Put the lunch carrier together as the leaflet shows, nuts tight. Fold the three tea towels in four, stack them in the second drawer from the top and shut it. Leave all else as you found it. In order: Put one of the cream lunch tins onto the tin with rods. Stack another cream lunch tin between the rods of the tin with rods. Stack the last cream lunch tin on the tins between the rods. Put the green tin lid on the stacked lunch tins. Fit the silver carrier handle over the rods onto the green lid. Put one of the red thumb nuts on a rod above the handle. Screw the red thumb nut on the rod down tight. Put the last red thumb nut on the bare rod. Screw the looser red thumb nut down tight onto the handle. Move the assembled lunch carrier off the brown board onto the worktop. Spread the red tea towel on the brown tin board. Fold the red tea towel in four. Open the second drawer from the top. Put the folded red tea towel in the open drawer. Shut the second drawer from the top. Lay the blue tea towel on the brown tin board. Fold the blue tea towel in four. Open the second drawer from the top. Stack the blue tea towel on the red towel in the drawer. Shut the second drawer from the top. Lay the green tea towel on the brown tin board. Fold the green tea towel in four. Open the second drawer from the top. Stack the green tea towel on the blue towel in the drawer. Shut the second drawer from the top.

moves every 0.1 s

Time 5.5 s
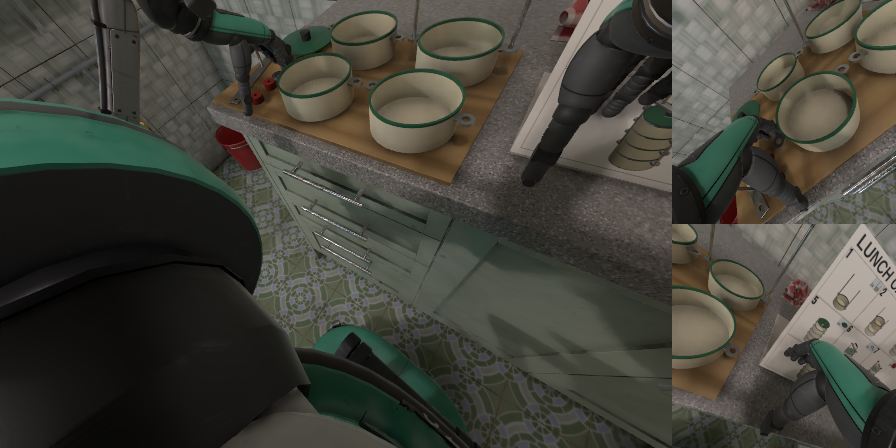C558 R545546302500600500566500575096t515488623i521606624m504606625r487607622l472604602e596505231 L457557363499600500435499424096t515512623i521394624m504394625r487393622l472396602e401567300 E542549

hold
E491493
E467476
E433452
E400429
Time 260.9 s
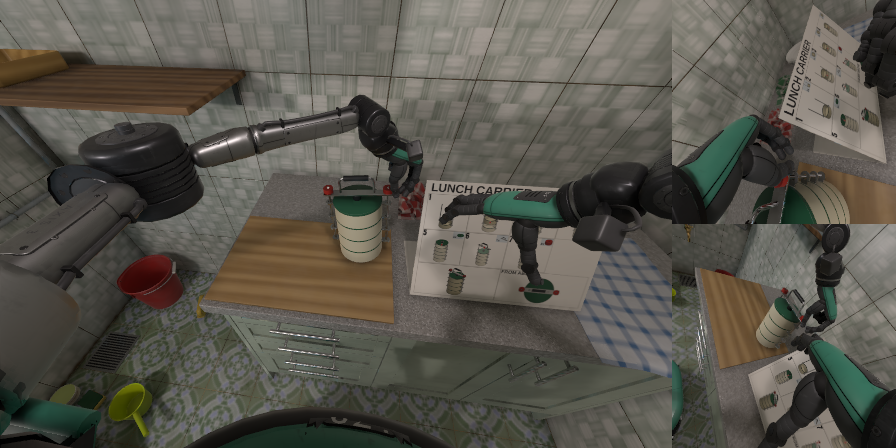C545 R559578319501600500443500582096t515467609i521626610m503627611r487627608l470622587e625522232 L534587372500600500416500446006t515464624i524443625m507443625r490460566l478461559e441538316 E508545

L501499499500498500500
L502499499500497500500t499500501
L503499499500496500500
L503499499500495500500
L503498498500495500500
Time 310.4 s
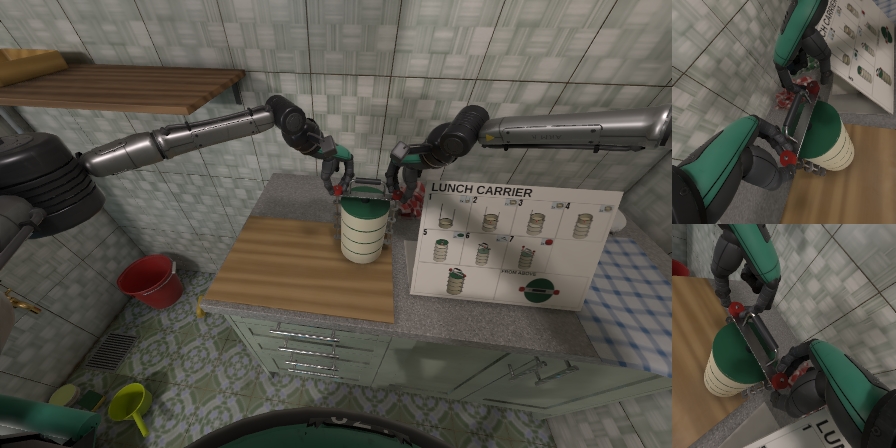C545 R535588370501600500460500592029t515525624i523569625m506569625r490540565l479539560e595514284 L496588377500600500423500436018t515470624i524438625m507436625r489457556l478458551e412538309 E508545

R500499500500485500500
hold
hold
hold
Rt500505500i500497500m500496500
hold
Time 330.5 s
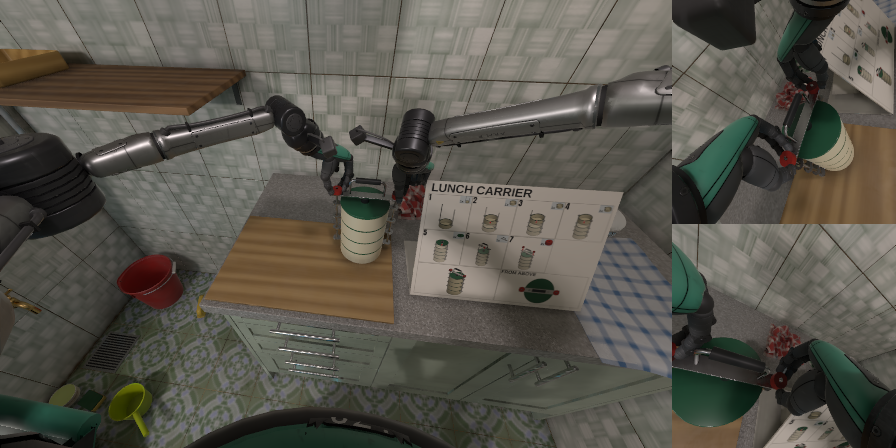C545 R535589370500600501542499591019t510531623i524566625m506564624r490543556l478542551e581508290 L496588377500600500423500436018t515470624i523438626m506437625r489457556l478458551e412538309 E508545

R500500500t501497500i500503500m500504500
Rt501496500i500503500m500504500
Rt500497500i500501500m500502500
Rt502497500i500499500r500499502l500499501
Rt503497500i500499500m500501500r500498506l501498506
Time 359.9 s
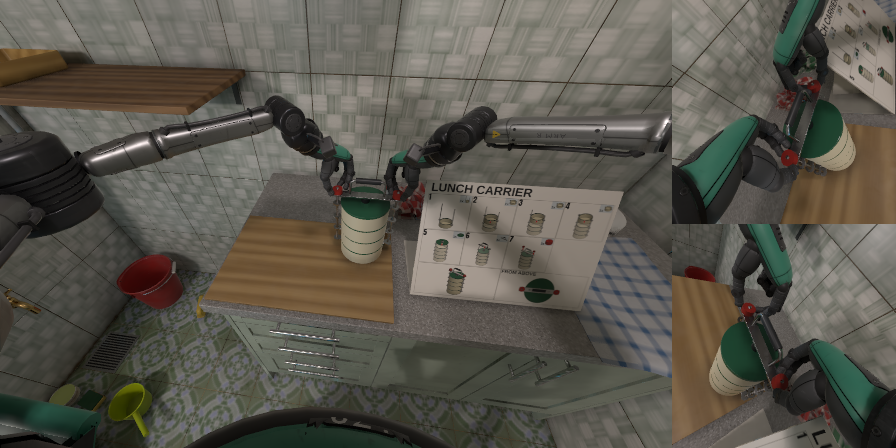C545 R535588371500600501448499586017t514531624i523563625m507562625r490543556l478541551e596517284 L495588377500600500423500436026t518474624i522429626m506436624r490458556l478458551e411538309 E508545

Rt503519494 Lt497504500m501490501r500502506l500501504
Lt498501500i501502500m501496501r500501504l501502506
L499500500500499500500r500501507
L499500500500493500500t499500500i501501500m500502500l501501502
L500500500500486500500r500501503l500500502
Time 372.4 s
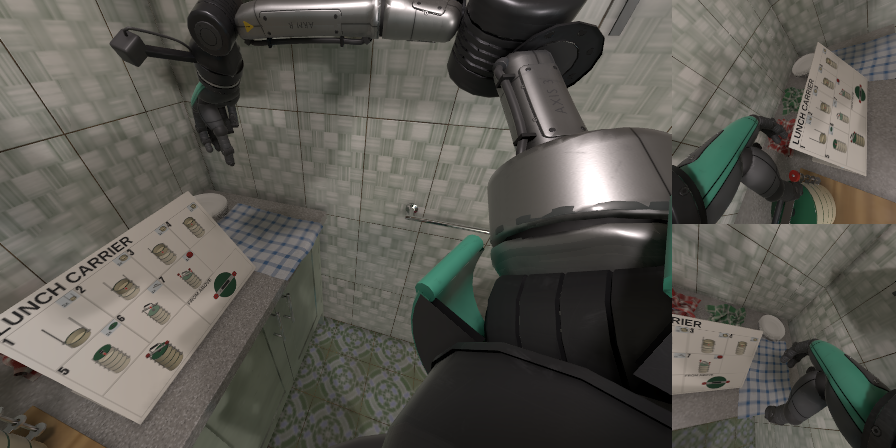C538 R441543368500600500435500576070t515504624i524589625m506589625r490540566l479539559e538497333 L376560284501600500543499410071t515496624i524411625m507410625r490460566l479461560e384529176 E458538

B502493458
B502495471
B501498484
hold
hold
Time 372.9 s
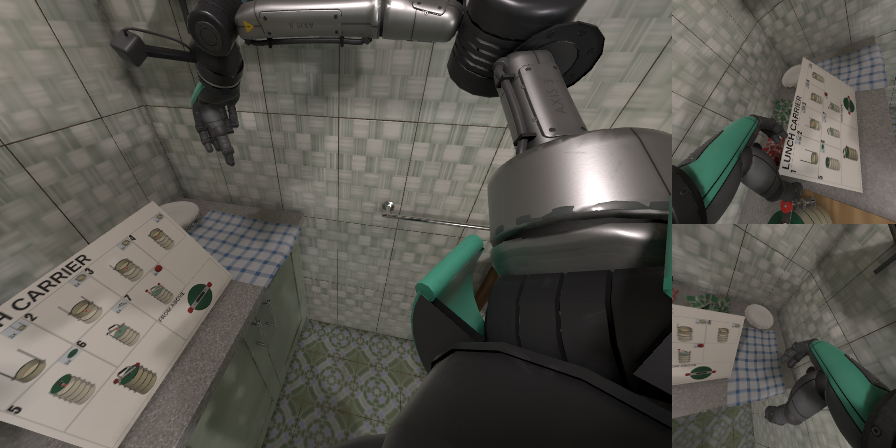C538 R441543368500600500435500576070t515504624i524589625m506589625r490540566l479539559e541497332 L376560284501600500543499410071t515496624i524411625m507410625r490460566l479461560e383529179 E458538

hold
hold
hold
hold
hold
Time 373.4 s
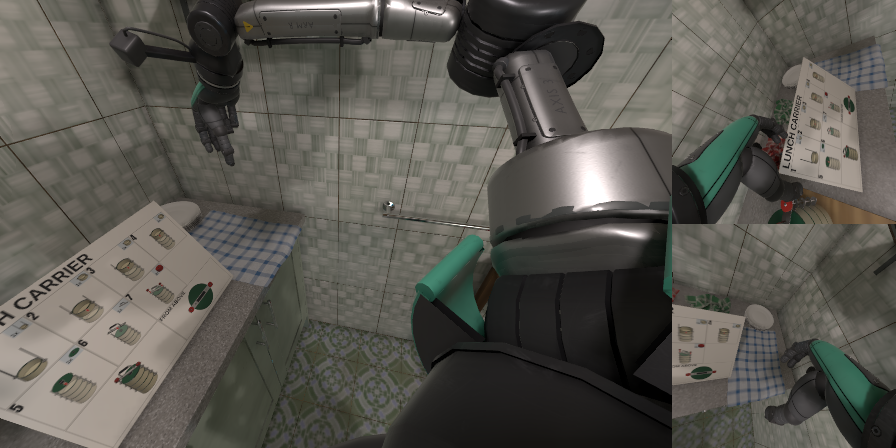C538 R441543368500600500435500576070t515504624i524589625m506589625r490540566l479539559e541497333 L376560284501600500543500410071t515496624i524411625m507410625r490460566l479461560e383529179 E458538

hold
hold
E506500
E525501
E554503
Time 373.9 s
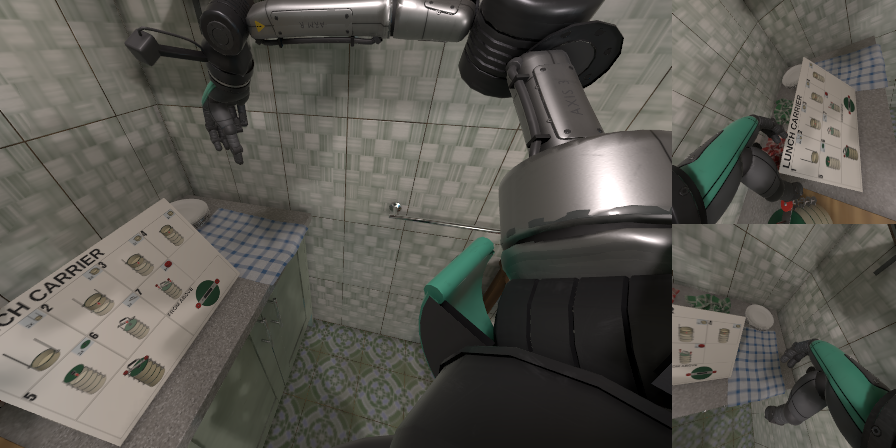C538 R448542371500600500439500579070t515504624i524589625m506589625r490540566l479539559e546497330 L379560290501600500538500408071t515496624i524411625m507410625r490460566l479461560e381529185 E461538

E587504
E616506
E639507
E653508
E657508
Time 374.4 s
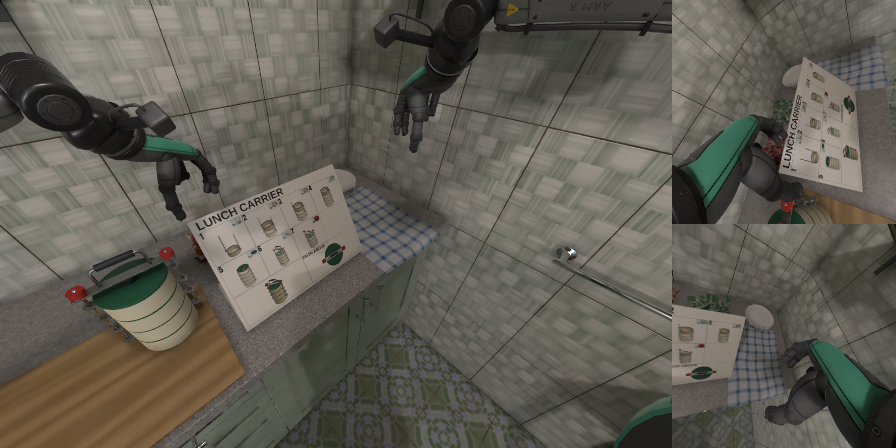C540 R545542371500600500501500600070t515504624i524589625m506589625r490540566l479539559e597496279 L441559351500600499473500404071t515496624i524411625m507410625r490460566l479461560e377528268 E499540

E651507
E635507
E610505
E578504
hold
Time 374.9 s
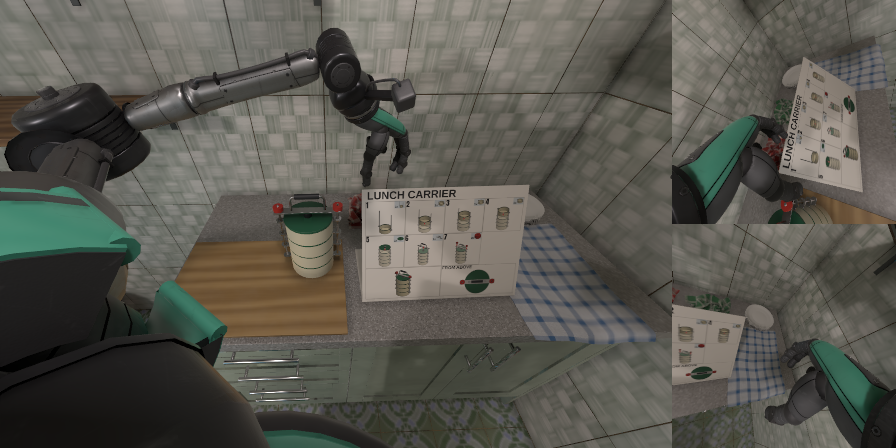C542 R619541316500600500560500580070t515504624i524589625m506589625r490540566l479539559e606495211 L523559362500600499421500438071t515496624i524411625m507410625r490460566l479461560e421528332 E536542

hold
hold
hold
hold
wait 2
L498500500500499500500t500499500
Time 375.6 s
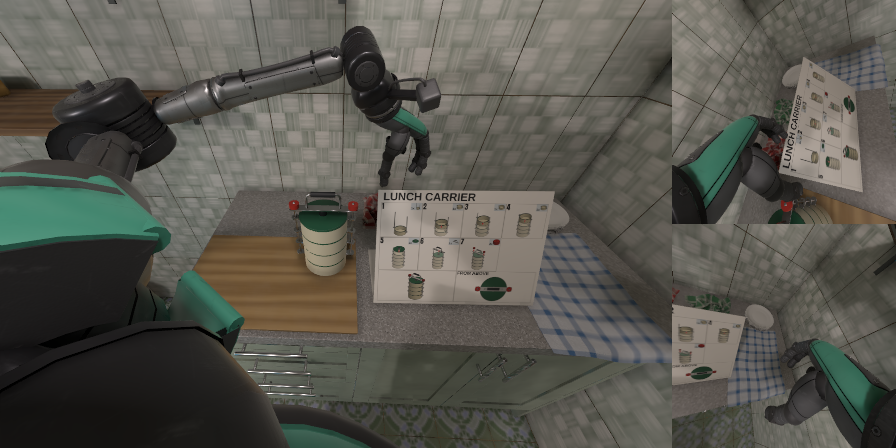C542 R622541311500600500563500578070t515504624i524589625m506589625r490540566l479539559e605495207 L528559361500600499419500441071t515496624i524411625m507410625r490460566l479461560e426527335 E538542

L495500501501497499500t500498500i500502500
L490501501502494499500t500499500i500501500m500501500
L486501502503491498500t500498500i500502500m500502500
L482501502503489497500t501495500i499503500m500503500r500500499
L480502503504488497500t500498500i500502500r499500500
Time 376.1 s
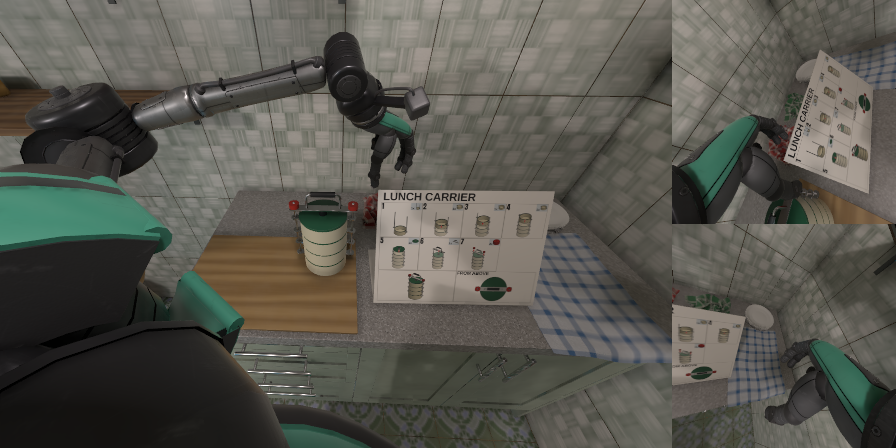C542 R622541311500600500563500578070t515504624i524589625m506589625r490540566l479539559e605495207 L521559362503600504429505430064t515492624i524413625m506413625r490460566l479461559e420528332 E538542

L479502504504487498500t500496500i500503500m500502500
L479502504504487498500t500499500m500502500
L479502503504487497500i500501500
L480502503504487497500t500499500i500501500m500502500
L480502503504487497500r501500500
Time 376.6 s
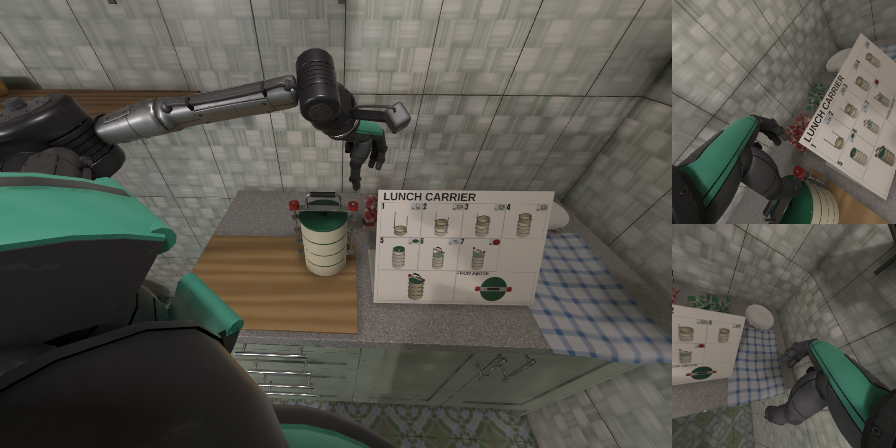C542 R622541311500600500563500578070t515504624i524589625m506589625r490540566l479539559e605495207 L511561364506599512446514417061t515491624i524415625m506415625r490460566l479461560e411530326 E538542

L481502503504487498500t500498500i500502500m500502500
L483502503504486498500t500496500i500503500
L484503503504487497500t500498500m500502500
L483504503504487497500t500496500i500502500m500502500
L480505504504487498500t500492499i499504500m500505499r499500498l500499498
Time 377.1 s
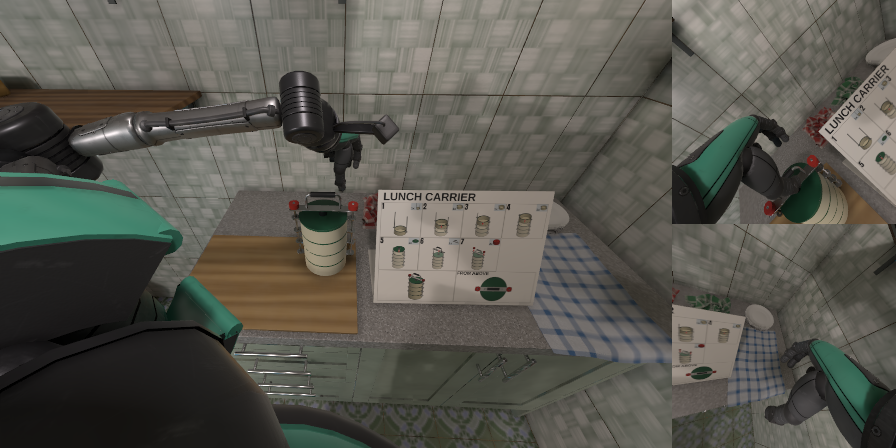C542 R622541311500600500563500578070t515504624i524589625m506589625r490540566l479539559e605495207 L500562366507597523472524407054t515487624i524419625m506418625r491460566l479461559e405531322 E538542

L474509505505487499500t500499500i500501500m500501500r499500500l500499500
L471513506506488499500t500495500i500504500m500503500r500500499l500500499
L474512505505489499500t500503500i501500500m500500501r500500501l500500501
L480511504504491499500t500502500m500501500
L487508503503494500500i500499500
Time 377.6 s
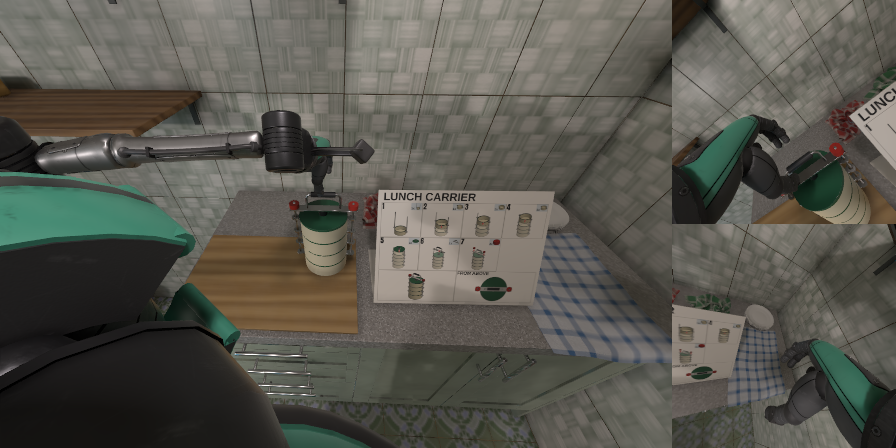C542 R622541311500600500563500578070t515504624i524589625m506589625r490540566l479539559e605495207 L488568369504595532490532406049t515484624i524421625m506420626r490460566l478461559e399532315 E538542

L493504502502496500500
L497502501
hold
L500500500
hold
Li500501500
L500501501
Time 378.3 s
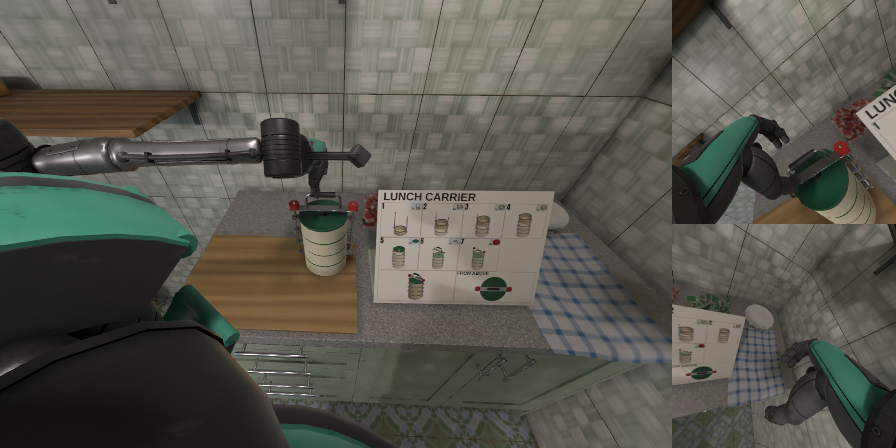C542 R622541311500600500563500578070t515504624i524589625m506589625r490540566l479539559e605495207 L486569370503594534493534406050t515486624i524421625m506421625r490460566l478461559e398532314 E538542

L501504502500499500500t500498500i500502500m500502500
L501508504t500495500
L501510505500499500500t500498500i500502500
L502514507500498500500t500496500i500502500m500502500
L503517508500498500500t501488498i499507499m500506498r500500498l501500498
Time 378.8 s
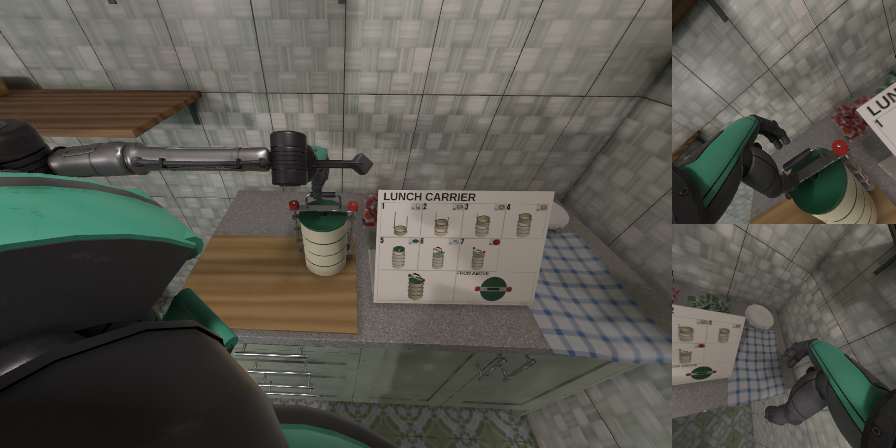C542 R622541311500600500563500578070t515504624i524589625m506589625r490540566l479539559e605495207 L486574372502594534495534406045t515483624i524423625m506423625r490460566l478461559e400533316 E538542

L502518509t500496500i500504500m500505500r501500500l501500500
L501517508500499500500t500493499i500504500m500504499r500500499l500500499
L500516506t499503501i500500501m500500501r500500501l500500501
L500513504t500500501m500500501
L500509503t501492499i500504500m500504500r500500499l500500499
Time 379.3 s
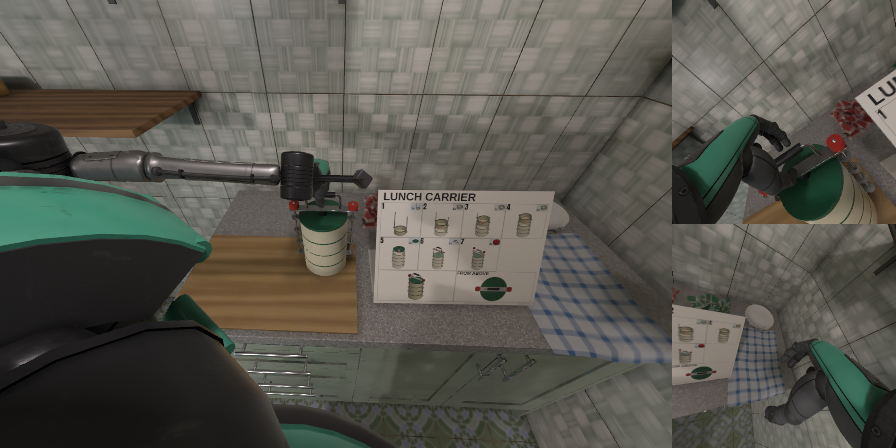C542 R622541311500600500563500578070t515504624i524589625m506589625r490540566l479539559e605495207 L487583376501594534497534406034t515477624i523428626m506427625r490460566l479461559e402534318 E538542

L500505502t500500501i500501500m500501500r500500501l500500501
Lt500493499i500506499m500504499r500500499l500500499
Lt499505501i500499500m500500501r500500501l500500501
Li500499500
hold
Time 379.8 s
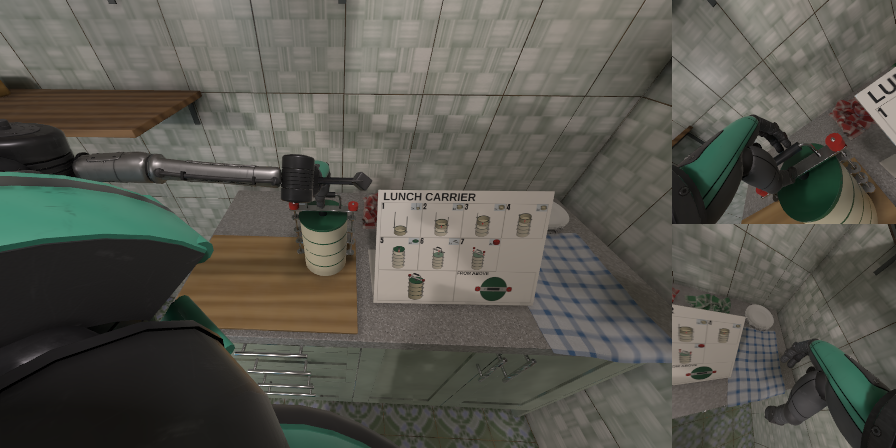C542 R622541311500600500563500578070t515504624i524589625m506589625r490540566l479539559e605495207 L487584376501594534497534406030t515475624i523430625m506430626r490460566l478461559e402534319 E538542

L500500500t500497500i500502500m500503500
Lt500494500i500505500m500506500
hold
Lt500495500i500505500m500506500
Lt500496500i500505500m500506500
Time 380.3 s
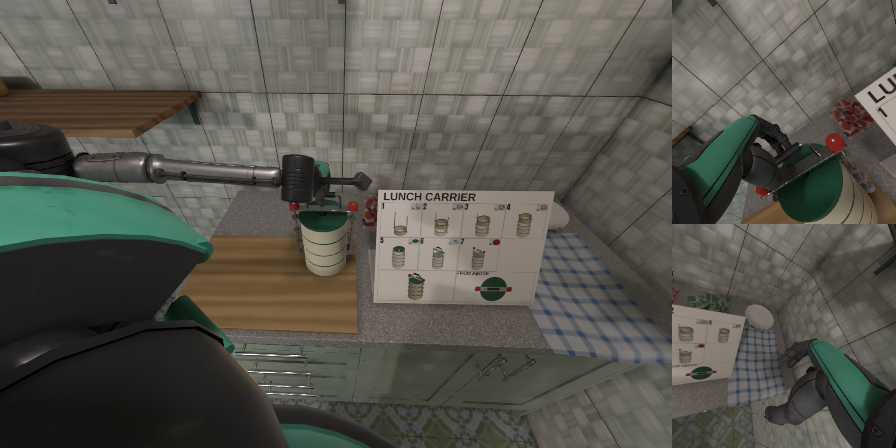C542 R622541311500600500563500578070t515504624i524589625m506589625r490540566l479539559e605495207 L487584376501594534497534406018t515469624i524435625m506437626r490460566l478461559e402534319 E538542

Lt500496500i500505500m500506500
Lt500496500i500505500m500506500
Lt500495500i500505500m500506500
Lt500495500i500505500m500506499
Lt500495500i500505500m500506499
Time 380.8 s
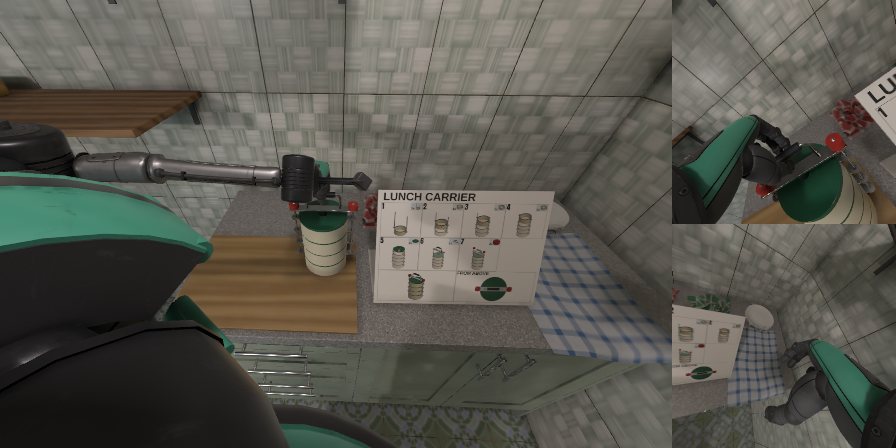C542 R622541311500600500563500578070t515504624i524589625m506589625r490540566l479539559e605495207 L487584376501594534497534406003t515463625i524443625m506446625r490460566l478461559e402534319 E538542

Lt500495500i500505500
Lt500495500i500505500
Lt500494498i499503499m500502499
Lt502484493i498507496m499506496r500500498l501500498
Lt503475488i497512494m499511494r500500497
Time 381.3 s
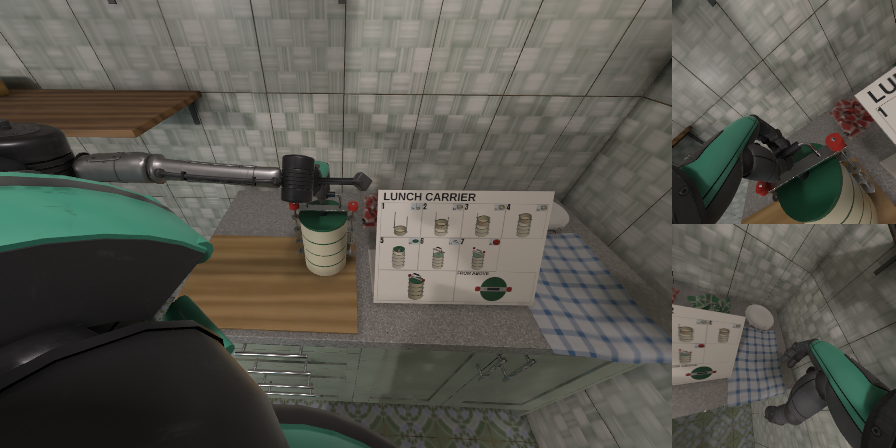C542 R622541311500600500563500578070t515504624i524589625m506589625r490540566l479539559e605495207 L487584376501594534497534406000t515459624i523446625m506449625r490460566l478461559e402534319 E538542

Lt504474487i497513494m499511493l501499497
Lt503476489r500500497
Lt502476488r500500497l501500498
Lm497510495r500500497l500500498
Lt502476488r500500497l500500498
Lr500500497l500500498
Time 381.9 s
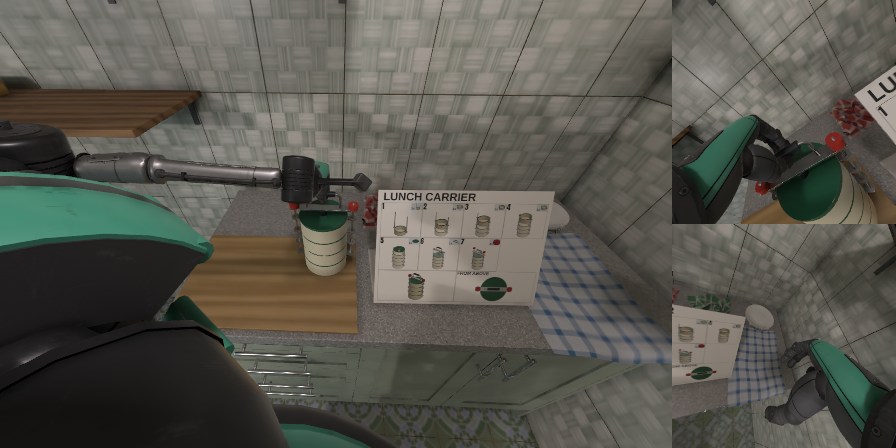C542 R622541311500600500563500578070t515504624i524589625m506589625r490540566l479539559e605495206 L487585376501594534497534406000t516457623i523447624m508451624r490460559l479460554e402534319 E538542

Ll500499498
Lr500499498l500499498
Ll500499498
Lr500499498
Lr499499499l500499499
Lr499499499
L500497499r499499499
L500496499r500498499
hold
L501496499
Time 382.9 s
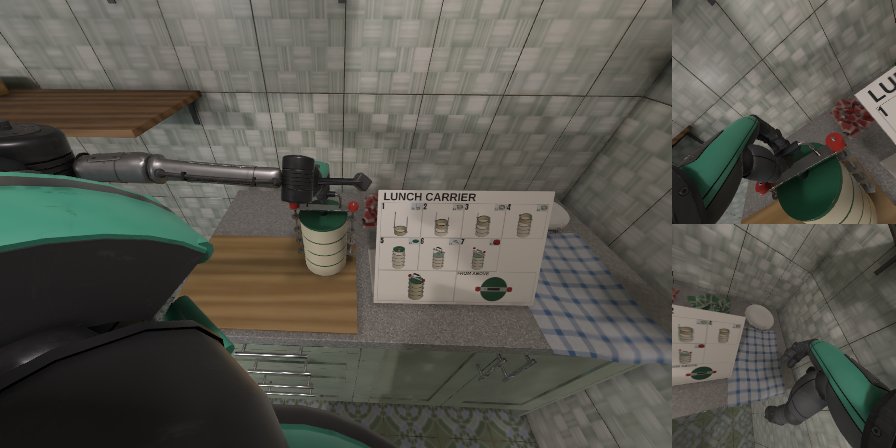C542 R622541311500600500563500578070t515504624i524589625m506589625r490540566l479539559e605495206 L487585376501594534497534406000t516457623i523447624m508451624r490457556l478458551e402534318 E538542

hold
L500496498
hold
hold
L500495499
L500494499
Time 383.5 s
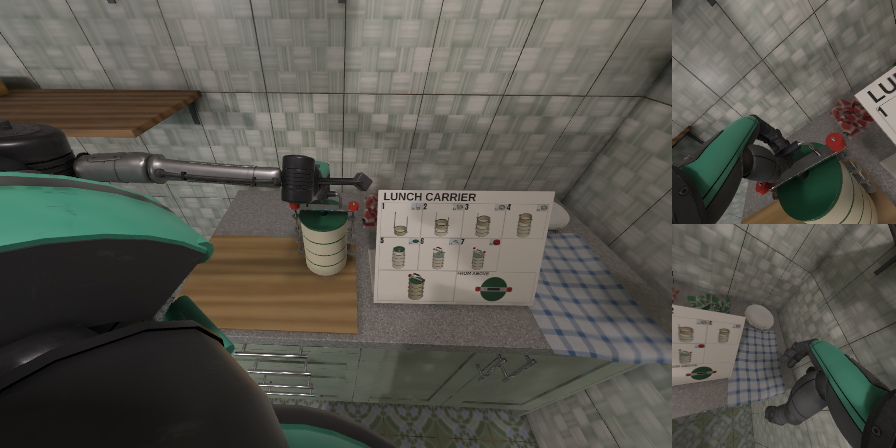C542 R622541311500600500563500578070t515504624i524589625m506589625r490540566l479539559e605495206 L487584376501594534497534406000t516457623i523447624m508451624r490457556l478458551e402534318 E538542

L500492499
L500491498
L500490498
L500486498
L500486498
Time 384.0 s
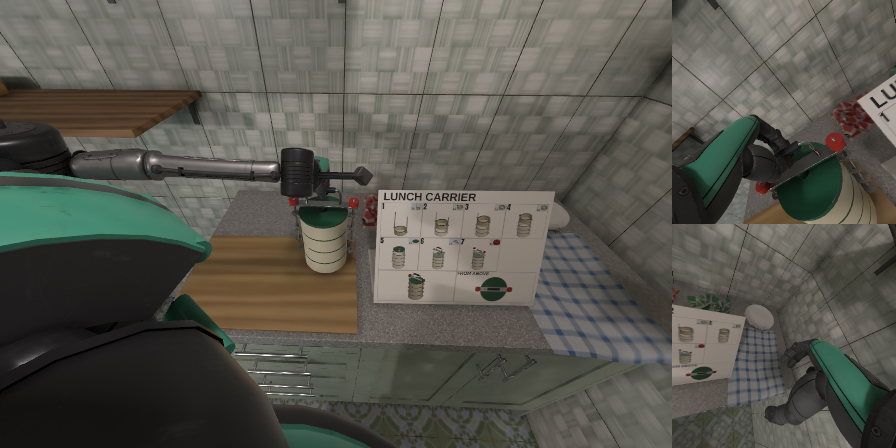C542 R622541311500600500563500578070t515504624i524589625m506589625r490540566l479539559e605495206 L487581376501594534497534406000t516457623i523447624m508451624r490457556l478458551e402534318 E538542

L500488498
L500491499
L500492499
L500493499
hold
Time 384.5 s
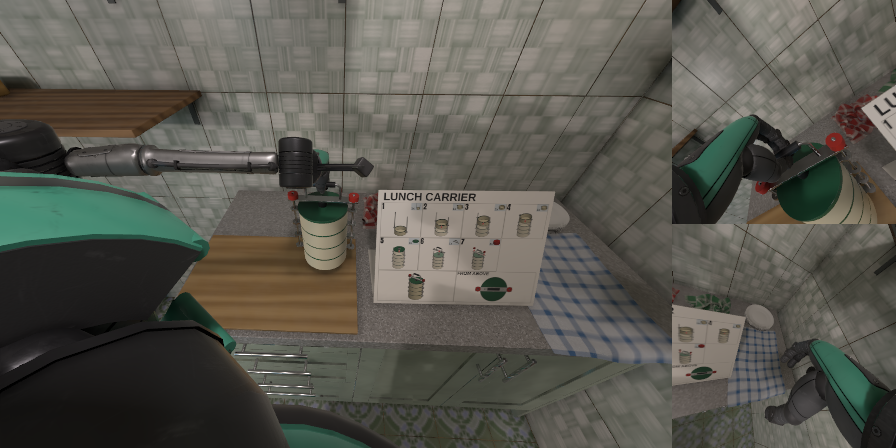C542 R622541311500600500563500578070t515504624i524589625m506589625r490540566l479539559e605495206 L487578376501594534497534406000t516457623i523447624m508451624r490457556l478458551e402533318 E538542

hold
hold
hold
hold
L500498498
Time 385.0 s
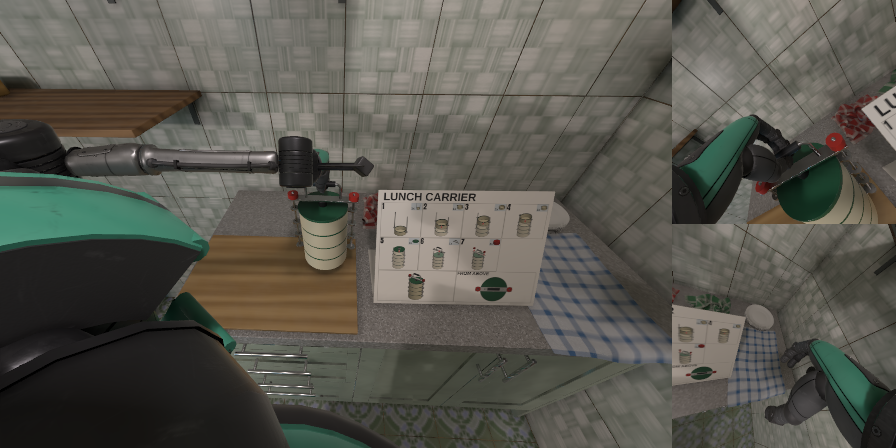C542 R622541311500600500563500578070t515504624i524589625m506589625r490540566l479539559e605495206 L487577376501594534497534406000t516457623i523447624m508451624r490457556l478458551e402533318 E538542

hold
hold
hold
hold
L498497500
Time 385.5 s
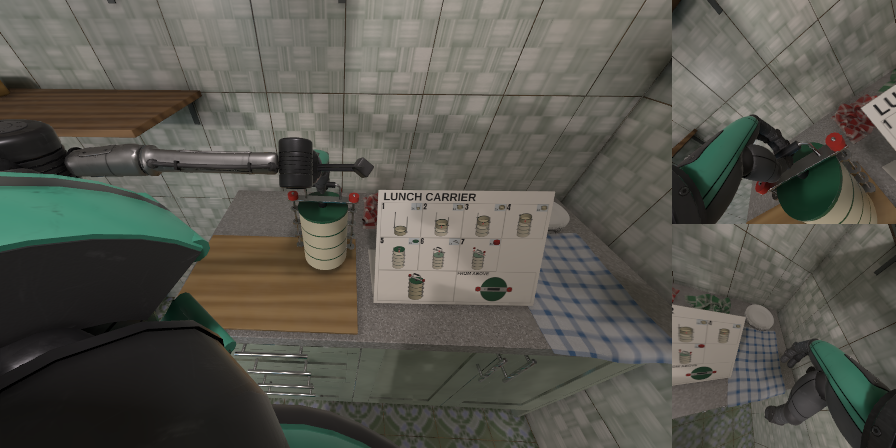C542 R622541311500600500563500578070t515504624i524589625m506589625r490540566l479539559e605495206 L487578376501594534497534406000t516457623i523447624m508451624r490457556l478458551e402533318 E538542

L496497503
L491497507
L487496511
L484496515
L482497517
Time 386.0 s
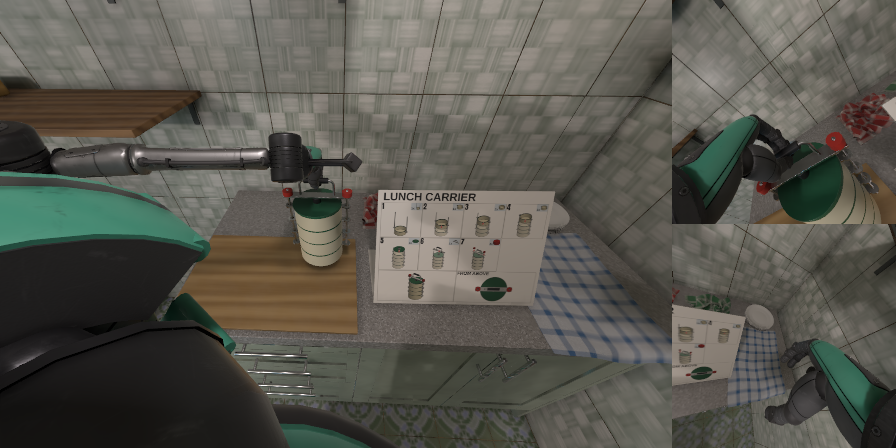C542 R622541311500600500563500578070t515504624i524589625m506589625r490540566l479539559e605495206 L482578380501594534497534406000t516457623i523447624m508451624r490457556l478458551e399533315 E538542

L481497518
L481497518
Re500500500 L481496518e493502491
L481496518501500500500
L482496518
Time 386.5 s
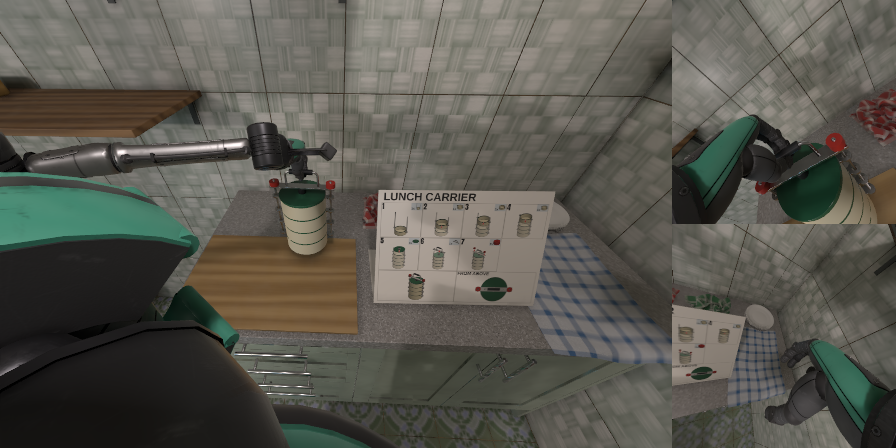C542 R622541311500600500563500578070t515504624i524589625m506589625r490540566l479539559e605495206 L471578392501594534497534406000t516457623i523447624m508451624r490457556l478458551e395533310 E538542

L482497517
L481496518
L481496518
L481497518
L481497518
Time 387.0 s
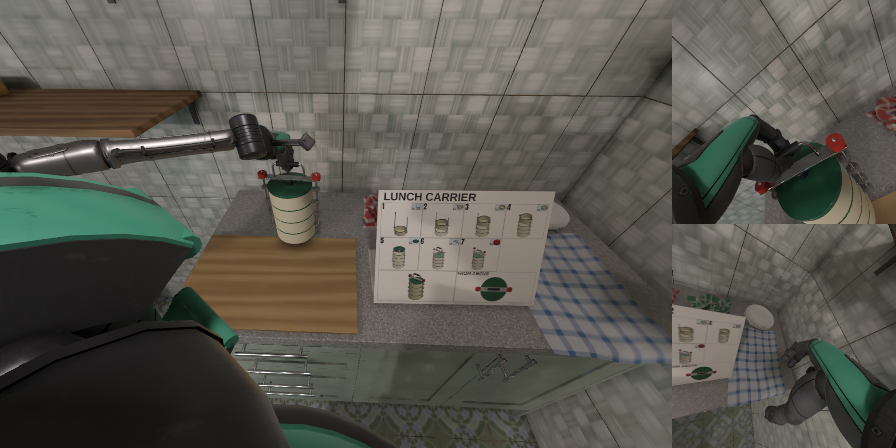C542 R622541311500600500563500578070t515504624i524589625m506589625r490540566l479539559e605495206 L461578402501594534496534406000t516457623i523447624m508451624r490457556l478458551e394532308 E538542

L481496517
L482496517
L482496518
L482496518
L481496518
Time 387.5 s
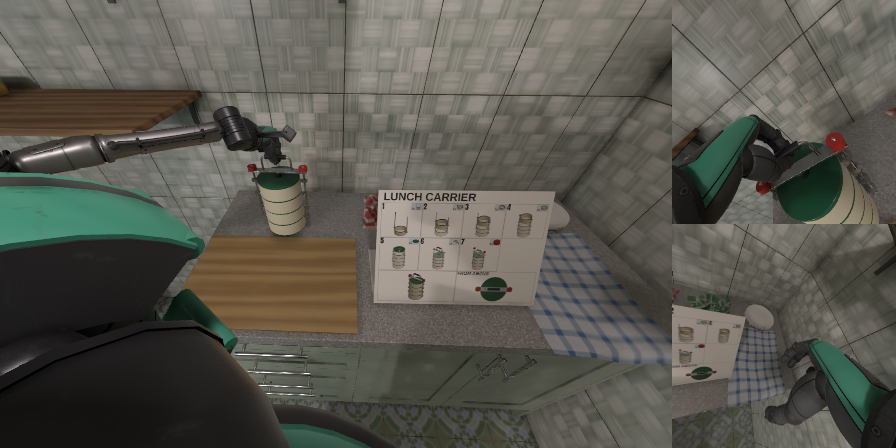C542 R622541311500600500563500578070t515504624i524589625m506589625r490540566l479539559e605495206 L450579413501594534496534406000t516457623i523447624m508451624r490457556l478458551e394532308 E538542

L481496518
L481496517
L482497517
L482496518
L482496518
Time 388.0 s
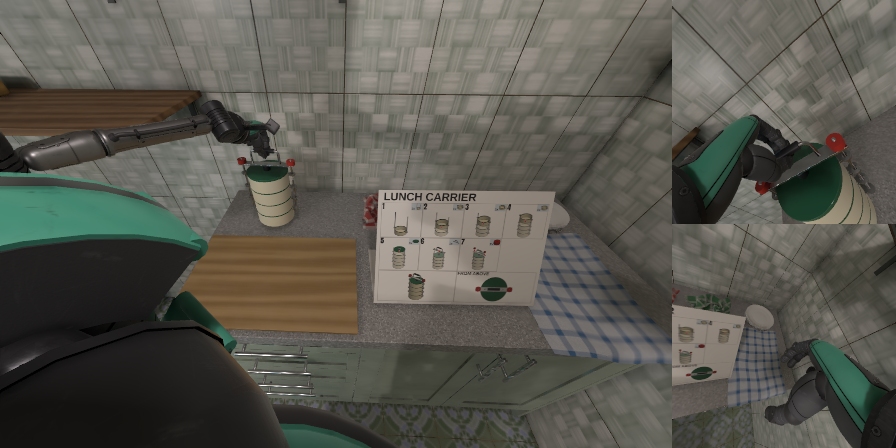C542 R622541311500600500563500578070t515504624i524589625m506589625r490540566l479539559e605495206 L440579423501594534496534406000t516457623i523447624m508451624r490457556l478458551e396532310 E538542

L482496518
L481496517
L481496517
L481496517
L481496518
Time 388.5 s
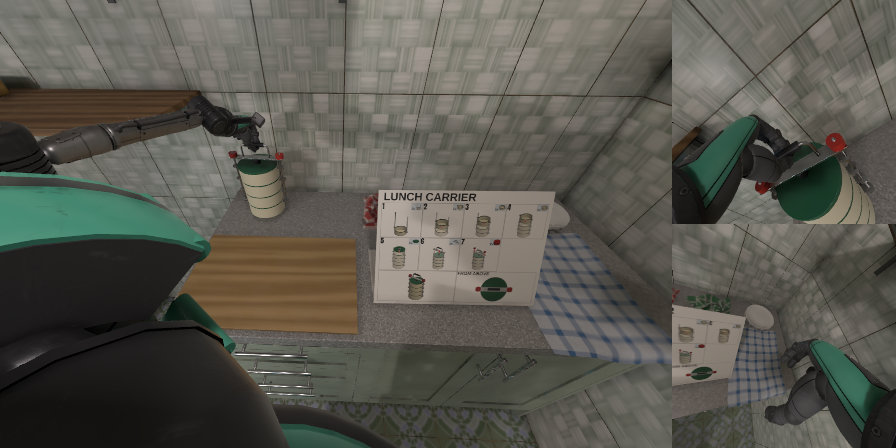C542 R622541311500600500563500578070t515504624i524589625m506589625r490540566l479539559e605495206 L429579433501594533496533406000t516457623i523447624m508451624r490457556l478458551e399533314 E538542

L482495518
L484495516
L486496513
L490497509
L493498504501499500500
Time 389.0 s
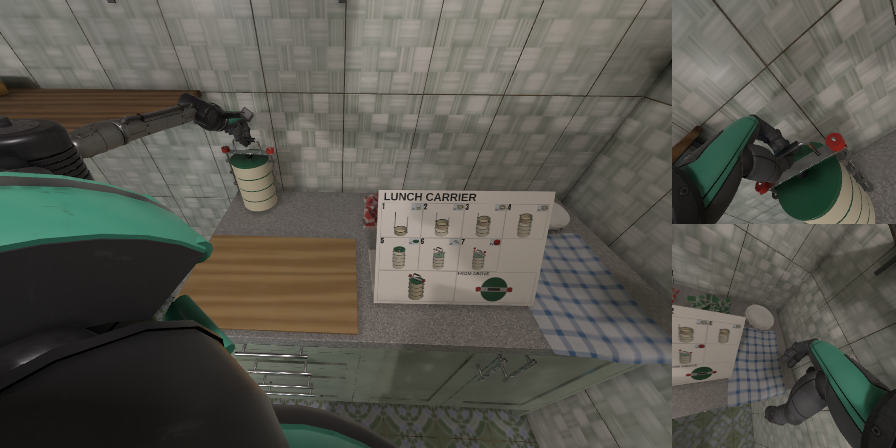C542 R622541311500600500563500578070t515504624i524589625m506589625r490540566l479539559e605495206 L421579442502594533496533406000t516457623i523447624m508451624r490457556l478458551e404534320 E538542

L496499502
L497500501
L499501500
L499502499
L500503499
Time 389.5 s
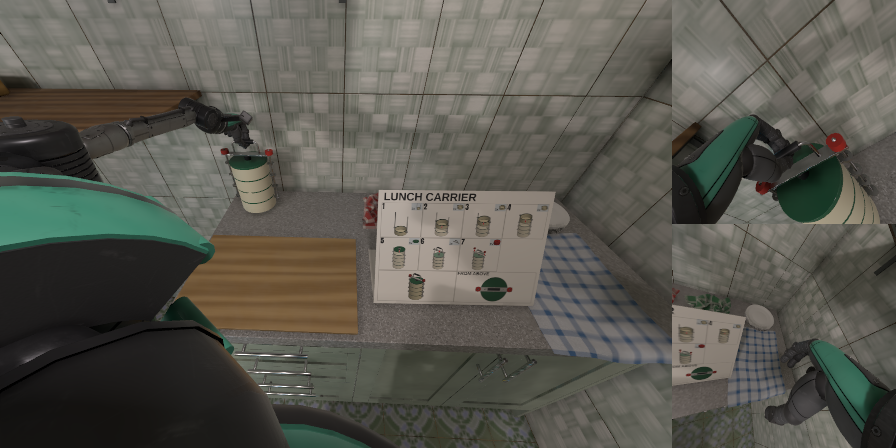C542 R622541311500600500563500578070t515504624i524589625m506589625r490540566l479539559e605495206 L419582443501594534497534406000t516457623i523447624m508451624r490457556l478458551e405534321 E538542

L500502499
L500502498
L500502498
L500502498
L500501498
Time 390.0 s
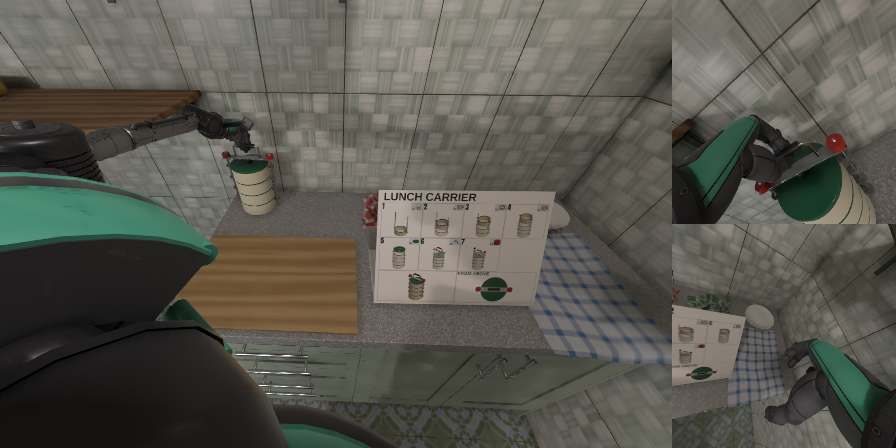C542 R622541311500600500563500578070t515504624i524589625m506589625r490540566l479539559e605495206 L419586443501594534497534406000t516457623i523447624m508451624r490457556l478458551e406535321 E538542

L501499497
L501498498
hold
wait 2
L501499498t501487495i499506498m498505497
Lt500501500i500501500m500501500
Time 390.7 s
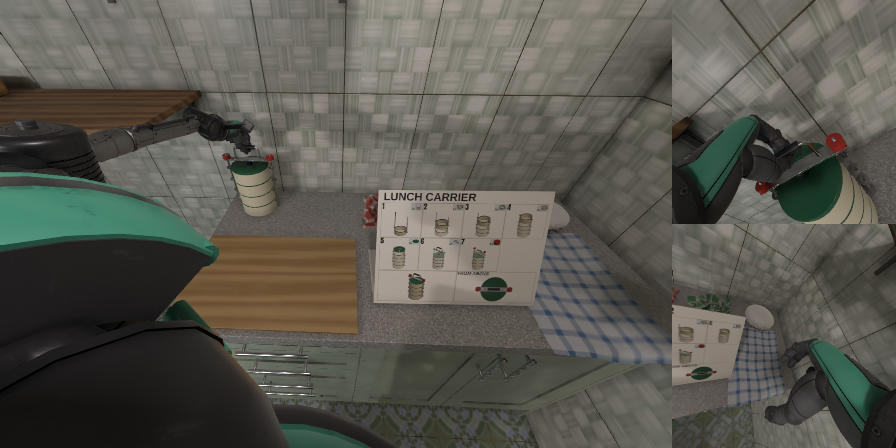C542 R622541311500600500563500578070t515504624i524589625m506589625r490540566l479539559e605495206 L419586444501594534497534406000t516457623i523447624m508451624r490457556l478458551e406535322 E538542

Li500499500m500499500
Lt500501500i500499500m501498500
Lt500501500i500498500m500497500
Lt500502500i500497500m501497500
Lt499509500i500491500m501488500r500502504l501502502
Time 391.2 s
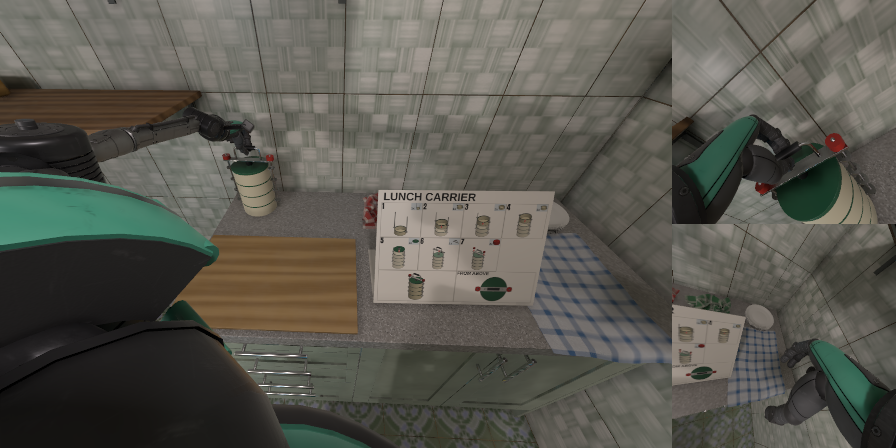C542 R622541311500600500563500578070t515504624i524589625m506589625r490540566l479539559e605495207 L419586444501594534497534406000t517460624i523445625m508449624r490457556l478458551e406535322 E538542

Lt499516500i501487500m500485500r500501503l500501503
Lt499519500i501486500m500483500r500502507l501502506
Lt499513500i500488500m498486501l500501504
Lr500500504
Lr500500502l500500502
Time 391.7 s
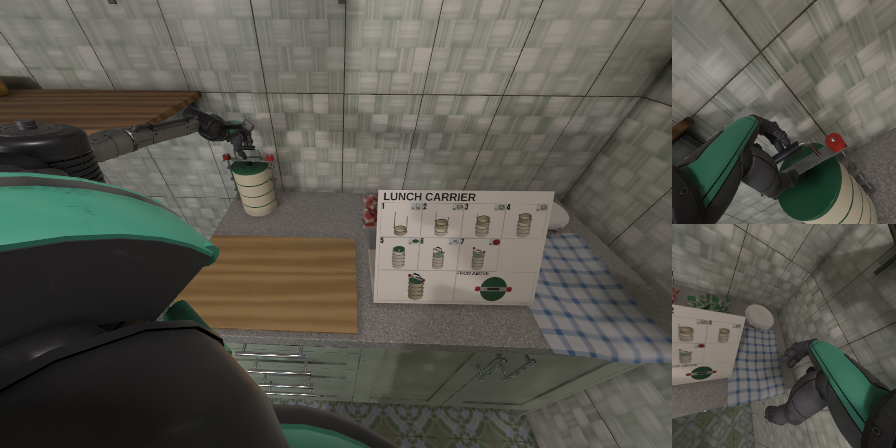C542 R622541311500600500563500578070t515504624i524589625m506589625r490540566l479539559e605495207 L419586444501594534497534406038t515480624i523427625m507427625r490459563l478460557e406535322 E538542

Lr500500502
hold
Lr500500502l500500501
Lr500501501
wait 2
Ll501501501
hold
L500500501
hold
